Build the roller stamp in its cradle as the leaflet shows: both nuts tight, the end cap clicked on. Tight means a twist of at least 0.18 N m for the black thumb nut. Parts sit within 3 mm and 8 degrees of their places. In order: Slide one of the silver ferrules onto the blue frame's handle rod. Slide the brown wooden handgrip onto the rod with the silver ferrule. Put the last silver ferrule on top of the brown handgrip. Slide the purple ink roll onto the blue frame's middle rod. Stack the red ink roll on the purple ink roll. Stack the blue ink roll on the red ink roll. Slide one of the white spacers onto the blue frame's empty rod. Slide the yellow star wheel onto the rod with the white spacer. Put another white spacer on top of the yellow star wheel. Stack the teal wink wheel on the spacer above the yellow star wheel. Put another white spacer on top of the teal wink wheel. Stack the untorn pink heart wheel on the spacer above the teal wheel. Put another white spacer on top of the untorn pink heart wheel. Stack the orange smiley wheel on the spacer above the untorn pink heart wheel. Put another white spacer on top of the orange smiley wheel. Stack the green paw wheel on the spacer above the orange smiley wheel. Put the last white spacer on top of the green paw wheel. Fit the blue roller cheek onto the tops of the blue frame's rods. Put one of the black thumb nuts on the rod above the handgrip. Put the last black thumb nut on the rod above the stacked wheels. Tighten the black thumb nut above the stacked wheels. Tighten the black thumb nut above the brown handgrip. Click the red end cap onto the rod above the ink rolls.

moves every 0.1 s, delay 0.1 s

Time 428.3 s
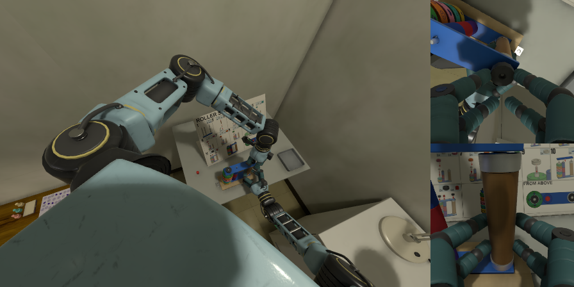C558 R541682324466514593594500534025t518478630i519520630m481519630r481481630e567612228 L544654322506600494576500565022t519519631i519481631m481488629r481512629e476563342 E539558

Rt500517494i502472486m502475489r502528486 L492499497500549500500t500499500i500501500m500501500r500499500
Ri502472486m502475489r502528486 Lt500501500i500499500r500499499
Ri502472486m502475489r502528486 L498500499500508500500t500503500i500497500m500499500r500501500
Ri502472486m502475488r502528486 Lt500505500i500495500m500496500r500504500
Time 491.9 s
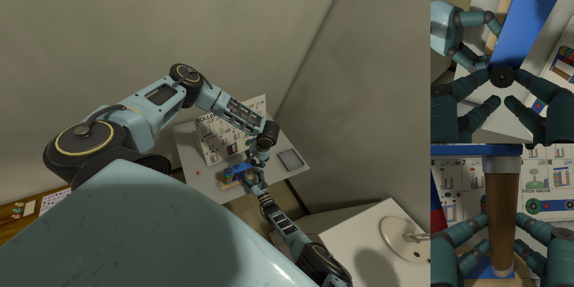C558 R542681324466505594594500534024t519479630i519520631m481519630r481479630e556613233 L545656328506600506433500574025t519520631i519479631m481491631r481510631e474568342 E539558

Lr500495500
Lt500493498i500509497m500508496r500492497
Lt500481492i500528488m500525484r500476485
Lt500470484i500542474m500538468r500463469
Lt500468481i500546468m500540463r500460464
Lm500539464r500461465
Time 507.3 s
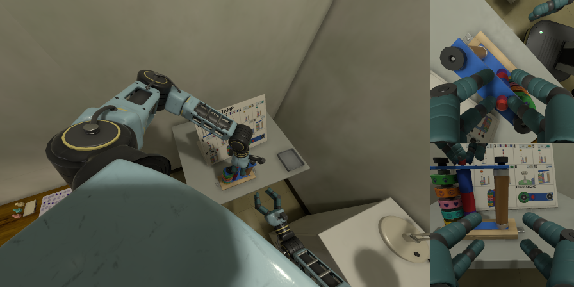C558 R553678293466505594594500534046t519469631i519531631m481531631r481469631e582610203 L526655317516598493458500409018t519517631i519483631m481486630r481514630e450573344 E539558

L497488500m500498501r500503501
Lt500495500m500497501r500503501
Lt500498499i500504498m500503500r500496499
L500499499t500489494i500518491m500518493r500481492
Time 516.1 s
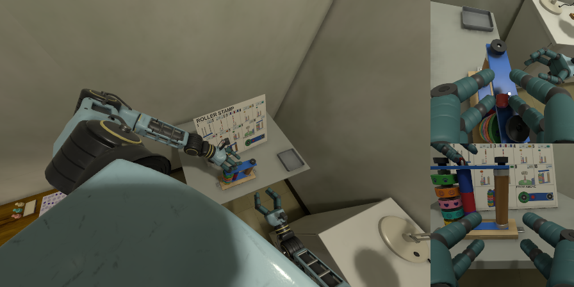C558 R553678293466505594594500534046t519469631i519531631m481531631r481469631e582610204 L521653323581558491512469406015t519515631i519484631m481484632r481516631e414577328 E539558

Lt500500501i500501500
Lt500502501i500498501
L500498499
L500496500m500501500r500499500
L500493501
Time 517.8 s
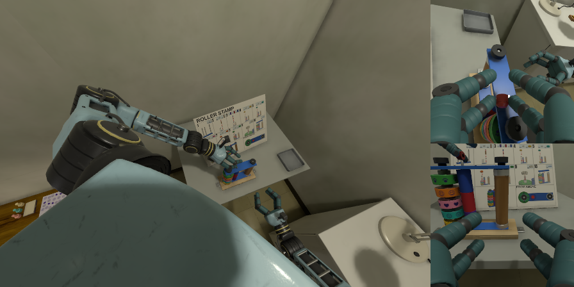C558 R553678293466505594594500534046t519469631i519531631m481531631r481469631e582610204 L521650323581558491512469406013t519515631i519486631m481485631r481515632e414574329 E539558

hold
hold
L501493500503504503500m500502499
L501486501505507506500r500497499e510477516
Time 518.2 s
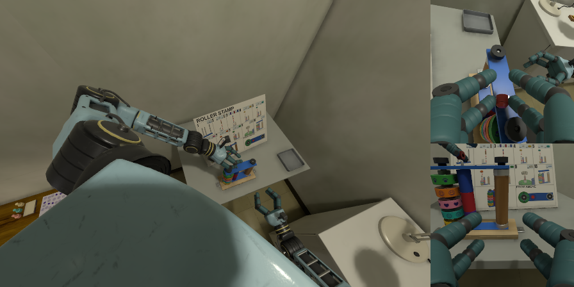C558 R553678293466505594594500534046t519469631i519531631m481531631r481469631e582610204 L521650323581558491512469406013t519515631i519486631m481485631r481515631e414574329 E539558

L503485500507511510500e515473520
L503489499508513513500
L503493495509515515500
L504494494509516515500
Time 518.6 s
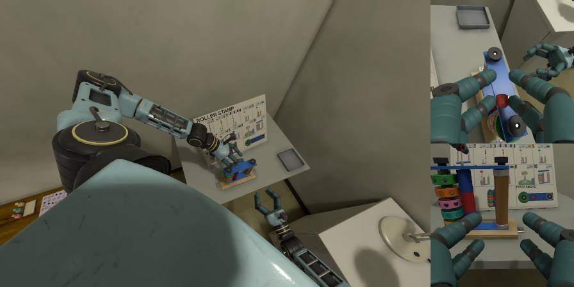C558 R553678293466505594594500534046t519469631i519531631m481531631r481469631e582610204 L522646324573567487503478402013t519515631i519486631m481485631r481515631e418567334 E539558

L504495493509516515500
L504496493510516515500m500503499
L504497493510515515500
L505498493510515515500
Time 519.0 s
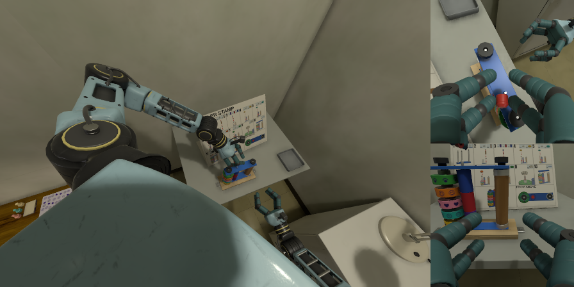C558 R553678293466505594594500534046t519469631i519531631m481531631r481469631e582610204 L523645322556581483487488402013t519515631i519486631m481485631r481515631e423565338 E539558

L505498493509515515500
L504498493509515515500
L504499493509516515500e534495512
L504499493510516515500
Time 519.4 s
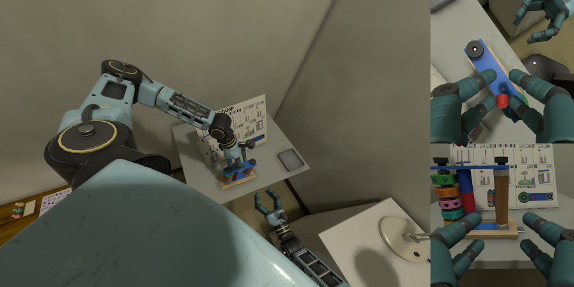C558 R553678293466505594594500534046t519469631i519531631m481531631r481469631e582610204 L524645320538591484471495405013t519515631i519486631m481485631r481515631e432565342 E539558

L504500493510516515500
L503500494510515514500
L503501494510514514500
L502502494511514514500
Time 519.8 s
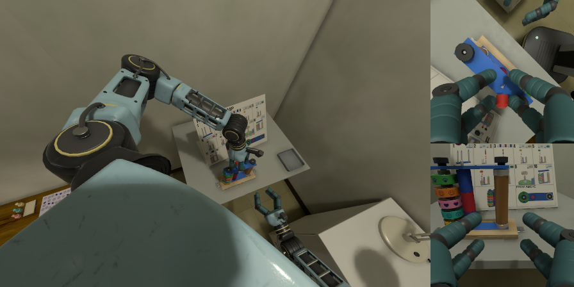C558 R553678293466505594594500534046t519469631i519531631m481531631r481469631e582610203 L524645318519598490453500411013t519515631i519486631m481485631r481515631e445563345 E539558

L502503493512514514500
L502503493513514513500m500503500
L502503494514513513500
L501503494515513512500e543495495
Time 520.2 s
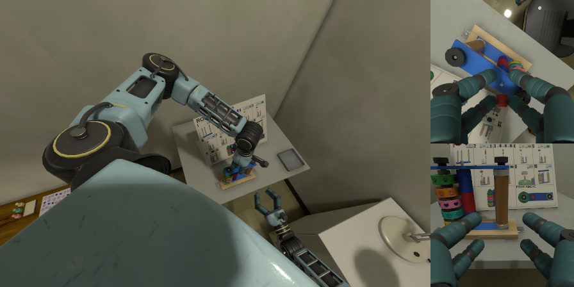C558 R553678293466505594594500534046t519469631i519531631m481531631r481469631e582610203 L525647316502600502439503421013t519515631i519486631m481485631r481515631e458563346 E539558

L501503494515513512500m500503499e542496493
L501503495515514512500
L500503495514513513500
L500504495514513513500
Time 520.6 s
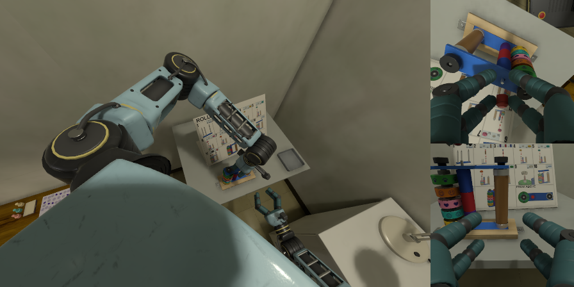C558 R553678293466505594594500534046t519469631i519531631m481531631r481469631e582610203 L525648315490597520427506432013t519515631i519486631m481485631r481515631e472562344 E539558

L499505495514513513500
L499506496514514512500
L498506496514513512500r500497499
L498507497514513512500
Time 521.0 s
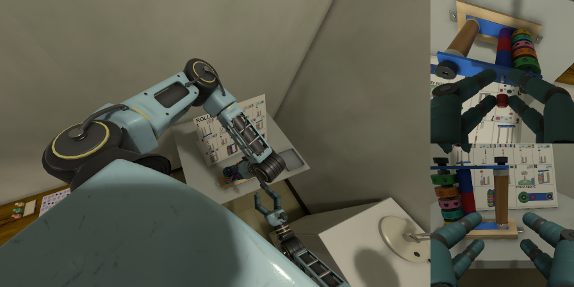C558 R553678293466505594594500534046t519469631i519531631m481531631r481469631e582610203 L525650314480590538416504446013t519515631i519486631m481485631r481515631e484563339 E539558

L498513498513511511500
L498518499510509508500
L498515500506506505500m500503498
L498508500
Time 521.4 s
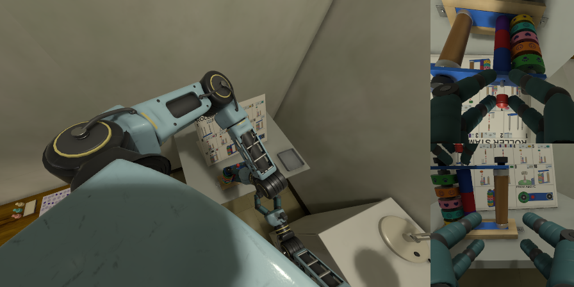C558 R553678293466505594594500534046t519469631i519531631m481531631r481469631e582610204 L524654314475581553410500457013t519515631i519486631m481485631r481515631e494567332 E539558

hold
hold
hold
hold
hold
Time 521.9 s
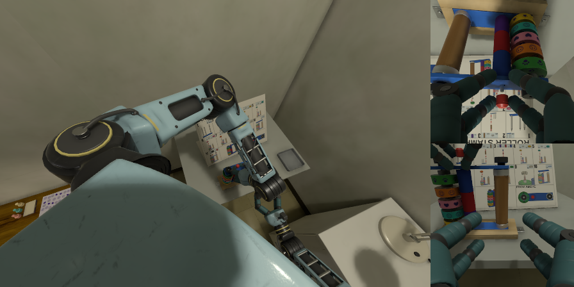C558 R553678293466505594594500534046t519469631i519531631m481531631r481469631e582610203 L524655314475580555409500459013t519515631i519486631m481486630r481515631e495568331 E539558

hold
L498500500m500503499r500496498
Lm500503500
hold
Lm500503500r500497499
L499500500
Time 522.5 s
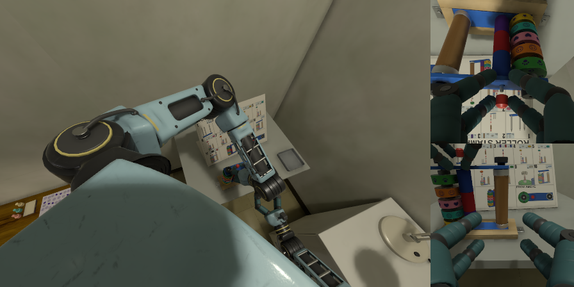C558 R553678293466505594594500534046t519469631i519531631m481531631r481469631e582610203 L524656314475580555409500459013t519515631i519486631m481485631r481514630e495568331 E539558

hold
hold
L499501500
L499502501r500497500
L499503501
